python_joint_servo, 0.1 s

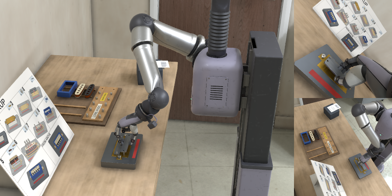R joints 119 -7 67 120 70 79 -45, 342 139 898, 6 1 -100, 100 -6 6, 15, tips 13 24 104, 21 52 105, 5 52 105, -8 36 47. Torso joints 737. Base. Camera 120 1548 1809, 9 -88 -46, -99 -11 1
arm.servo_j([2.082, -0.126, 1.165, 2.098, 1.221, 1.371, -0.787])
arm.gripper.move(0.015)
arm.move_thumb(0.013, 0.024, 0.104)
arm.move_index(0.021, 0.052, 0.105)
arm.move_middle(0.005, 0.052, 0.105)
arm.move_ring(-0.008, 0.036, 0.047)
torso.move(0.737)
base.move(0.000, 0.000, 0.000)

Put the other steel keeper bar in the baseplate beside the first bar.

arm.servo_j([2.094, -0.115, 1.181, 2.101, 1.237, 1.376, -0.802])
arm.gripper.move(0.000)
arm.move_thumb(0.015, 0.038, 0.100)
arm.move_index(0.019, 0.043, 0.102)
arm.move_middle(0.005, 0.048, 0.104)
